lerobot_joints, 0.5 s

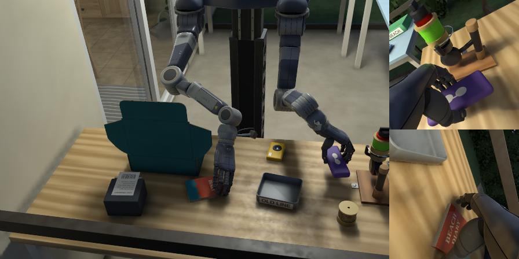R joints -5 63 -81 53 20 -62 38, 633 40 22, 20 -35 -91, 90 43 3, 96, tips 15 -20 119, 21 114 120, 4 114 120, -13 115 117, -28 109 99. L joints 5 34 12 82 -45 -101 78, 503 426 80, 17 5 -99, 25 -97 0, 51, tips 15 -15 124, 21 -81 125, 4 -80 125, -12 -80 122, -28 -78 109. Torso joints 551. Camera 1606 329 1030, -75 -28 -60, -29 95 -9
{"right_j1.pos": -4.6, "right_j2.pos": 63.3, "right_j3.pos": -80.6, "right_j4.pos": 52.5, "right_j5.pos": 20.3, "right_j6.pos": -61.9, "right_j7.pos": 38.2, "right_grip.pos": 100, "right_thumb_x.pos": 15.3, "right_thumb_y.pos": -20.0, "right_thumb_z.pos": 118.6, "right_index_x.pos": 21.2, "right_index_y.pos": 113.8, "right_index_z.pos": 119.5, "right_middle_x.pos": 3.9, "right_middle_y.pos": 114.4, "right_middle_z.pos": 120.5, "right_ring_x.pos": -12.6, "right_ring_y.pos": 114.9, "right_ring_z.pos": 117.1, "right_little_x.pos": -27.8, "right_little_y.pos": 109.0, "right_little_z.pos": 99.0, "left_j1.pos": 5.1, "left_j2.pos": 34.5, "left_j3.pos": 11.6, "left_j4.pos": 82.1, "left_j5.pos": -44.5, "left_j6.pos": -100.7, "left_j7.pos": 77.9, "left_grip.pos": 53, "left_thumb_x.pos": 15.3, "left_thumb_y.pos": -14.5, "left_thumb_z.pos": 124.2, "left_index_x.pos": 21.1, "left_index_y.pos": -80.8, "left_index_z.pos": 125.2, "left_middle_x.pos": 4.3, "left_middle_y.pos": -80.4, "left_middle_z.pos": 125.2, "left_ring_x.pos": -12.2, "left_ring_y.pos": -80.0, "left_ring_z.pos": 121.5, "left_little_x.pos": -27.7, "left_little_y.pos": -78.5, "left_little_z.pos": 108.8, "t1.pos": 551.5}

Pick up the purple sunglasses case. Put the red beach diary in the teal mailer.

{"right_j1.pos": -4.9, "right_j2.pos": 63.1, "right_j3.pos": -82.0, "right_j4.pos": 51.4, "right_j5.pos": 20.6, "right_j6.pos": -60.6, "right_j7.pos": 39.4, "right_grip.pos": 100, "right_thumb_x.pos": 15.3, "right_thumb_y.pos": -16.0, "right_thumb_z.pos": 120.6, "right_index_x.pos": 21.2, "right_index_y.pos": 109.8, "right_index_z.pos": 121.5, "right_middle_x.pos": 3.9, "right_middle_y.pos": 110.4, "right_middle_z.pos": 122.5, "right_ring_x.pos": -12.6, "right_ring_y.pos": 110.9, "right_ring_z.pos": 120.0, "right_little_x.pos": -27.8, "right_little_y.pos": 102.0, "right_little_z.pos": 104.0, "left_j1.pos": 5.1, "left_j2.pos": 34.4, "left_j3.pos": 11.6, "left_j4.pos": 82.1, "left_j5.pos": -44.5, "left_j6.pos": -100.7, "left_j7.pos": 77.9, "left_grip.pos": 38, "left_thumb_x.pos": 14.4, "left_thumb_y.pos": -32.2, "left_thumb_z.pos": 121.2, "left_index_x.pos": 21.0, "left_index_y.pos": -71.5, "left_index_z.pos": 124.3, "left_middle_x.pos": 4.9, "left_middle_y.pos": -74.5, "left_middle_z.pos": 124.4, "left_ring_x.pos": -12.0, "left_ring_y.pos": -77.0, "left_ring_z.pos": 121.3, "left_little_x.pos": -28.1, "left_little_y.pos": -77.2, "left_little_z.pos": 109.0, "t1.pos": 551.7}
